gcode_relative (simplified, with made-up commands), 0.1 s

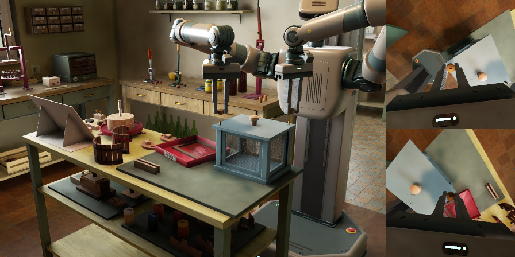R 583 -109 248, 0 0 -100, 66 -75 0, 25. L 425 88 248, 0 0 -100, 91 -42 0, 26. Base. Camera 1662 681 611, -72 -62 -31, -65 76 -1

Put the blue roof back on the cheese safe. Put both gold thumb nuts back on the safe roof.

T1 G91 G1 X-3.4 Y-3.5 Z-7.5 A0.0 B0.0 C0.0 S19.5
T2 G91 G1 X-2.5 Y-5.2 Z-8.1 A0.0 B0.0 C0.0 S19.3
